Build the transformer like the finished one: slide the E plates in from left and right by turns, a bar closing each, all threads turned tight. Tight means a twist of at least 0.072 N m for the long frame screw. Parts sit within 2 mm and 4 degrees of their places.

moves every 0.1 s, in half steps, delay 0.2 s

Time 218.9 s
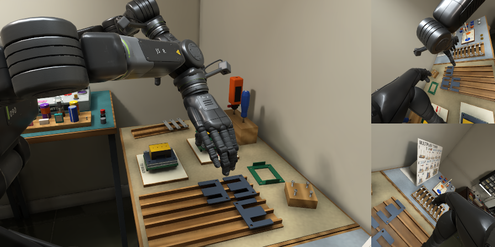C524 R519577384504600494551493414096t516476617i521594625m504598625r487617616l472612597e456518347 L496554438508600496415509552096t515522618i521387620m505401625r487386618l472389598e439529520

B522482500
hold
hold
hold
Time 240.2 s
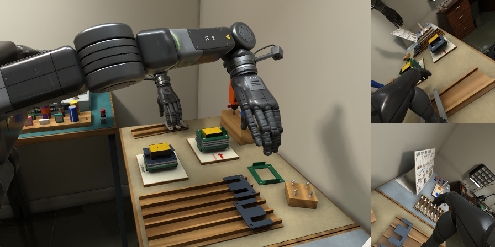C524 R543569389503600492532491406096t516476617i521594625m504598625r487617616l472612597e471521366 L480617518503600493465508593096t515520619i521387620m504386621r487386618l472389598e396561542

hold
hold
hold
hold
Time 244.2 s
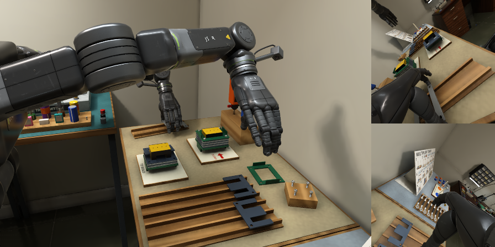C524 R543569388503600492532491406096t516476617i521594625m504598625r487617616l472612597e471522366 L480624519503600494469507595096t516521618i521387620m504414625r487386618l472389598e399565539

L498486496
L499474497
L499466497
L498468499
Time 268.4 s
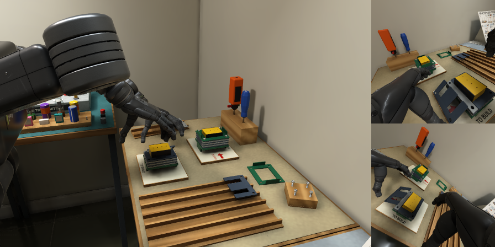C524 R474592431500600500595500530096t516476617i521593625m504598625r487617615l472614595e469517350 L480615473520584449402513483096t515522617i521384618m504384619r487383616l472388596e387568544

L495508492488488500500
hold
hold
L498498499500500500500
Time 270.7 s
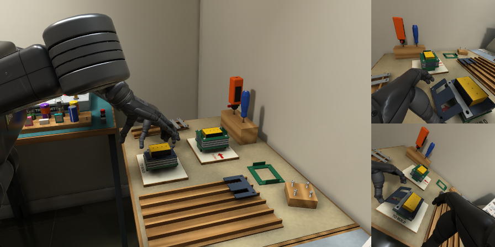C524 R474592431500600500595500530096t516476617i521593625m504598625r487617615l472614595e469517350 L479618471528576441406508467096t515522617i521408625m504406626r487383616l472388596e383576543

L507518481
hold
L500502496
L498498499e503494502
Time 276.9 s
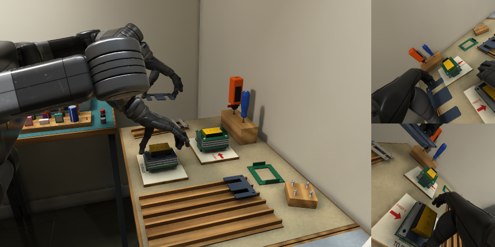C524 R484609447511599495594492533096t516476617i521592625m504593625r487617615l472614595e473528372 L482579487500600500405500469091t516525617i521418625m504419626r487383616l472388596e405542538

R501524498
R503514499
R503504499
R503498499
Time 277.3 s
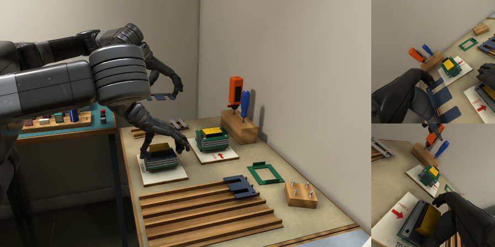C524 R485614448511599495594492533096t516476617i521592625m504593625r487617615l472614595e473531374 L482579487500600500405500469091t516525617i521418625m504419626r487383616l472388596e405542538

hold
Rt500501500
hold
hold
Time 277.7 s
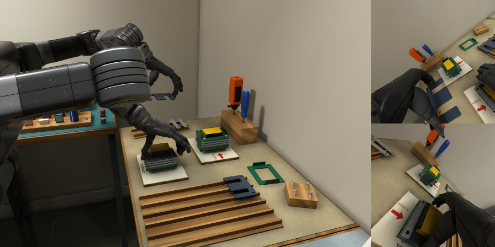C524 R485615448511599495594492533096t516475617i521592625m504593625r487617615l472614595e473532374 L482579487500600500405500469091t516525617i521418625m504419626r487383616l472388596e405542538

Ri500487500m500489500
hold
Ri500488500m500489500
Ri500490499m500493500
Ri501486499m501490500
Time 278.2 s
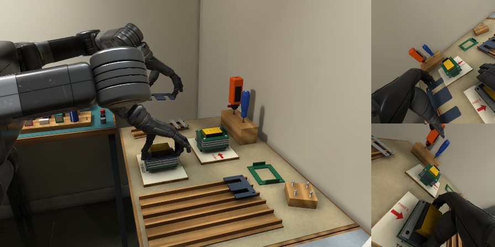C524 R485615448511599495594492533093t516476617i521584626m504584625r487617615l472614595e473532374 L482579487500600500405500469091t516525617i521418625m504419626r487383616l472388596e405542538

Rm501490500
Ri500489499m501490499
Rt499502501m500488498 L498496499
Rm500487497
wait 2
R497498498503500502500
R498496496506500501500
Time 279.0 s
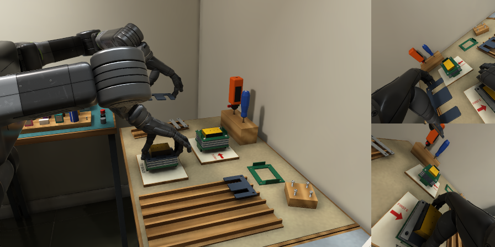C524 R486614448511599495594492533091t517474617i521581626m504580626r487617615l472614595e473532374 L482579487500600500405500469091t516525617i521418625m504419626r487383616l472388596e405542538

R499494497508500503500
R499492497508500503500
R499492497508500503500
R500492496509500501500
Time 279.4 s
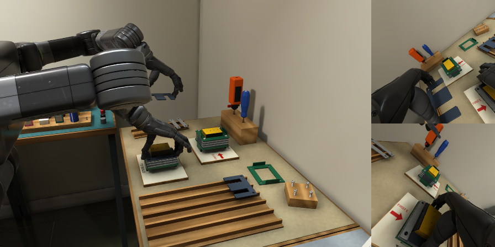C524 R486614448509600498594492533091t517474617i521581626m504580626r487617615l472614595e474532372 L482579487500600500405500469091t516525617i521418625m504419626r487383616l472388596e405542538

R502494489e501496484
R503496483e500492486
R505498477
R504498474
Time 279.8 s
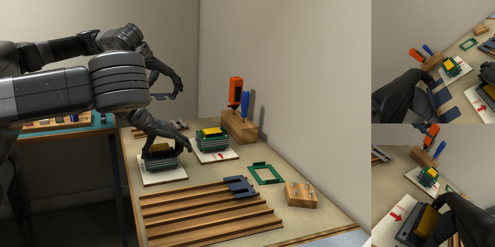C524 R486613447508600503594491533091t518474617i521580625m504579626r487617615l472614595e474532368 L482578487500600500405500469091t516525617i521418625m504419626r487383616l472388596e405542538

R504498474
R504498474
R506498471
R507498467
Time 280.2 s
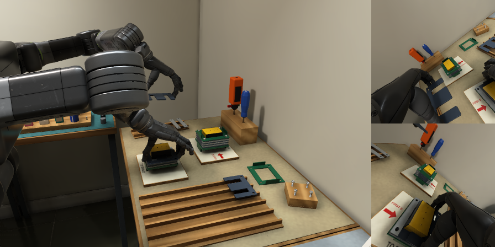C524 R487613443509600503594491532091t519474617i521580625m504579626r487617615l472614595e474531364 L482579487500600499405500469091t516525617i521418625m504419626r487383616l472388596e405542538

R509498463
R508496465
R507486474500500500500e495486478
R503478483
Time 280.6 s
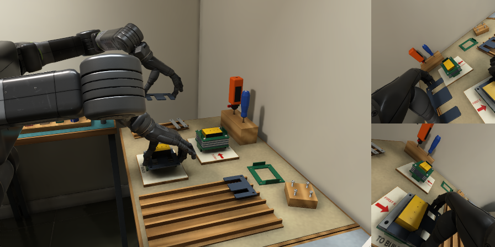C524 R489614437508600502594491532091t519474617i521580625m504579626r487617615l472614595e474531358 L482579487500600499405500469091t516525617i521418625m504419626r487383616l472388596e405542538

R501480491m500505501
R500488496
hold
hold
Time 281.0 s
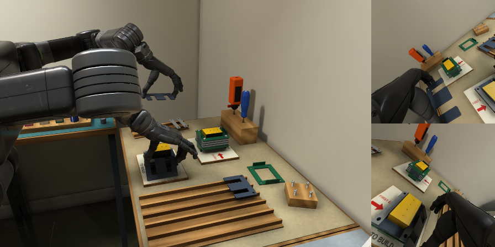C524 R490611434508600502594491532081t516477617i521571625m504573625r487617615l472614595e473529354 L482578487500600500405500469091t516525617i521418625m504419626r487383616l472388596e405542538

hold
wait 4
R498490499
R498480499
R498466499
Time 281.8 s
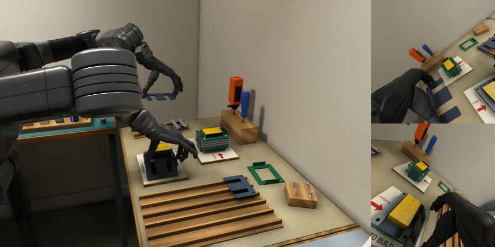C524 R490610434508600502594491532083t516477617i521571624m504578625r487617615l472614595e473528354 L482579487500600500405500469091t516525617i521418625m504419626r487383616l472388596e405542538

R497458498504500500500
R496466495512500503500
R494480494522500507500
R495494492530500509500e494518442
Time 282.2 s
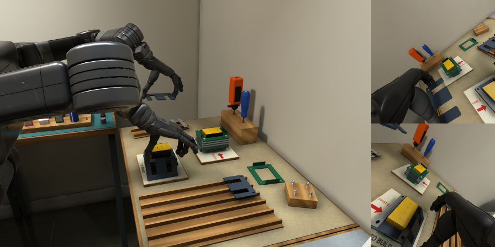C524 R490605434508600503594491532083t516477617i521571624m504578625r487617615l472614595e472526352 L482579487500600500405500469091t516525617i521418625m504419626r487383616l472388596e405542538

R493500493535500512500
R493502493538500512500
R493502493539500513500 L498500496
R493500493540500511500 L495516485501502498500
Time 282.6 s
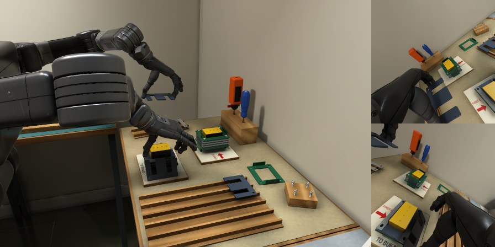C524 R489603433503598521595491531083t516477617i521571624m504578625r487617615l472614595e470529342 L482579487500600500405500469091t516525617i521418625m504419626r487383616l472388596e405542538

R493502493539500513500 L494536472502502497500
R492502495538500512500 L492558457503502495500
R493502493538500512500e475552449 L490576444503504495500
R492502495540500511500e473554452 L491584440503504495500
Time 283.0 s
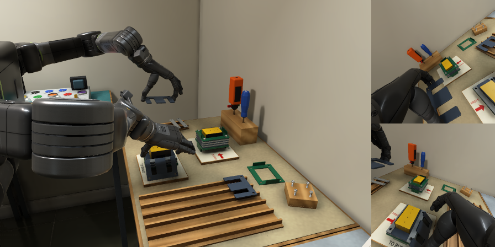C524 R488603433495589546595491528083t516477617i521571624m504578625r487617615l472614595e467539329 L481582484501600500405501470091t516525617i521418625m504419626r487383616l472388596e406544537

R492502495540500511500 L491584440504504493500
R492504495536500511500 L490570449e528534475
R493502496530500509500 L491552461500502496500
R495500497518500504500 L495528478
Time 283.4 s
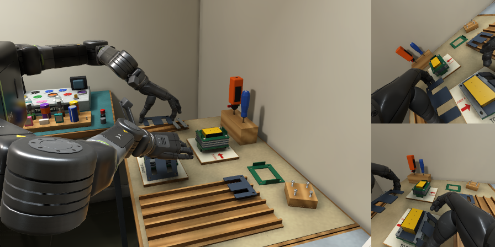C524 R486603433488573567596491526083t516477617i521571624m504578625r487617615l472614595e462549319 L480598473505600503404505472091t516525617i521418625m504419626r487383616l472388596e412552533

L496514491
hold
R499498502
hold
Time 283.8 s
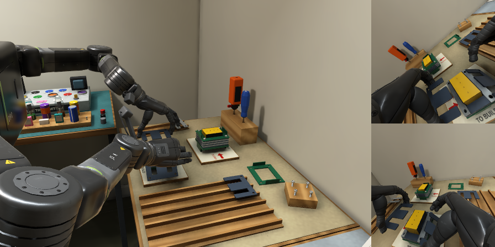C524 R485604433486562577596492525083t516477617i521571624m504578625r487617615l472614595e458556315 L479606468507600503404507473091t516525617i521418625m504419626r487383616l472388596e415556530

hold
L497496501501500498500
hold
hold
hold
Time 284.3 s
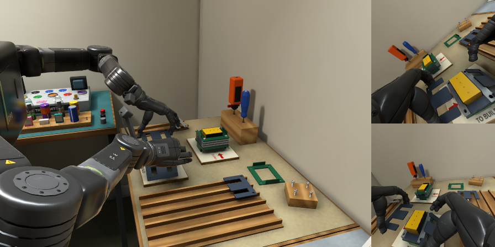C524 R485604433486562577596491525083t516477617i521571624m504578625r487617615l472614595e458556315 L479606468507600503404508473091t516525617i521418625m504419626r487383616l472388596e414556530

hold
R496498502
L497496501
hold
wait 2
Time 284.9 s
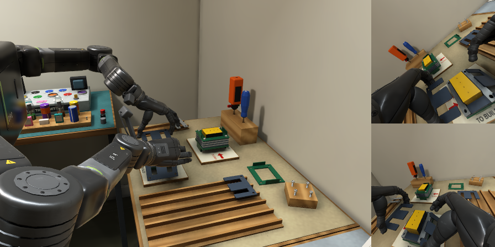C524 R485604433486563577596491525083t516477617i521571624m504578625r487617615l472614595e459557315 L479606468507600503404508473091t516525617i521418625m504419626r487383616l472388596e414556530

L497516501
L498534499497500501500
L499542494
R499498502 L501532491
L501518487498500499500
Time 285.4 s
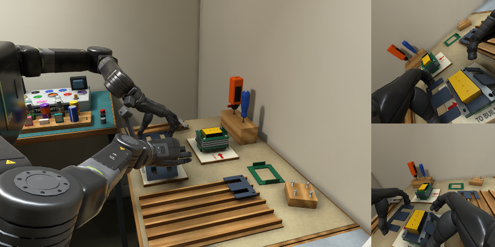C524 R485604433486563577596491525083t516477617i521571624m504578625r487617615l472614595e459557315 L479609468507600503404508473091t516525617i521418625m504419626r487383616l472388596e414558530

L502506485
L504498479
L506498475
L505500473
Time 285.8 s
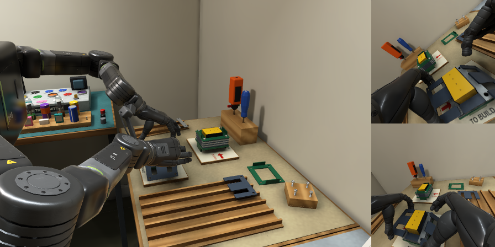C524 R485604433486563577596491525083t516477617i521571624m504578625r487617615l472614595e459557315 L480614465507600502404508473091t516525617i521418625m504419626r487383616l472388596e415561528

L504502474e520500479
L501500484e513496487
hold
hold
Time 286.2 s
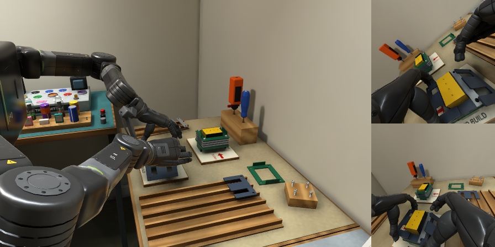C524 R485604433486563577596491525083t516477617i521571624m504578625r487617615l472614595e459557315 L481614461507600502404508473091t516524617i521418625m504419626r487383616l472388596e419562525

hold
L496498500500500500500t500499500i500492500m500492500l501500500
Li500487499m500486501l501500500
Li499486499m501486501l499500500
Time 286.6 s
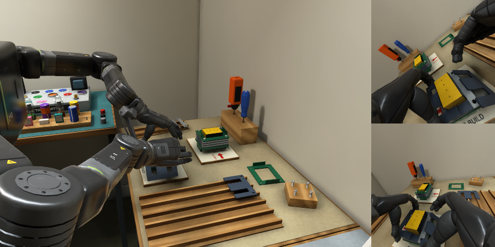C524 R485604433486563577596491525083t516477617i521571624m504578625r487617615l472614595e459557315 L482614460508600502404508473091t516524617i521418625m504418626r487383616l472388596e419562524

Li500490499m500486499l499500500
Lt500501500i500499500m500494498
Li501503500m499498498l500499499
Li500504501
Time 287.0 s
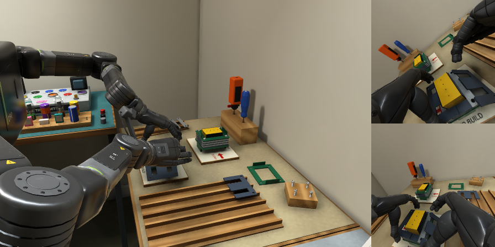C524 R485604433486563577596491525083t516477617i521571624m504578625r487617615l472614595e459557315 L481614460507600502404508473096t516523617i520403625m505403627r487383616l472389597e419562524

Lm500501500
Lm500501500
hold
hold
L489496521500498504500
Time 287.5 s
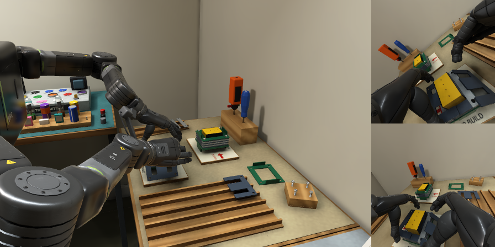C524 R485604433486563577596491525083t516477617i521571624m504578625r487617615l472614595e459557315 L481614460507600502404508473096t516524617i521407625m504401625r487383616l473390598e419562524

L476492542497496508500
L461490551496496510500
L448492541496496510500
L436496516
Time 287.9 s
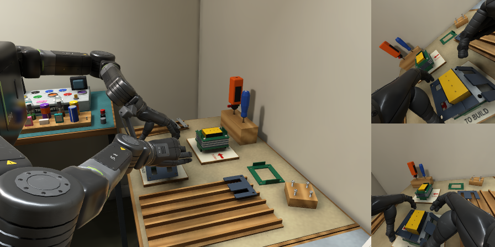C524 R485604433486562577596491525083t516477617i521571624m504578625r487617615l472614595e459557315 L479614464504600501404504471096t516524617i521407625m504401625r487383616l473390598e417561527

L430500491500498504500e485498512
L443500474
L466498472
L487500468
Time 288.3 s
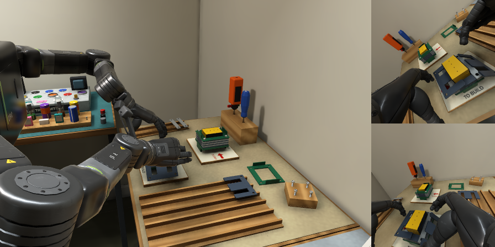C524 R485604433486563577596491525083t516477617i521571624m504578625r487617615l472614595e459557315 L466613467500600500405500470096t516524617i521407625m504401625r487383616l473390598e411561532

L501498468
L508498465i501501500
L507498469i502501500
L503500481i503501500
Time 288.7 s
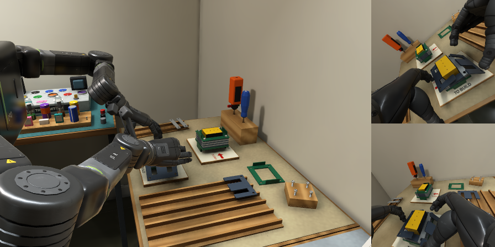C524 R485604433486563577596492525083t516477617i521571624m504578625r487617615l472614595e459557315 L465613461500600500405500469096t516524617i520406625m504401625r487383616l473389598e414562529

Li506501500
L498500496i505501500
L496498502
hold
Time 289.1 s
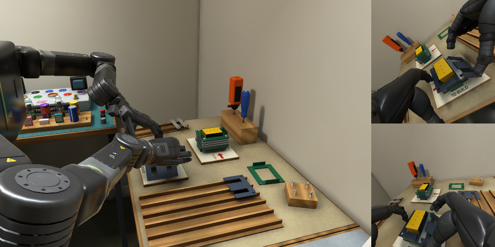C524 R485604434486563577596491525083t516477617i521571624m504578625r487617615l472614595e459556315 L465613459500600501405501468096t516524617i518406625m504401625r487383616l473389598e417562526

L497496505
hold
hold
hold
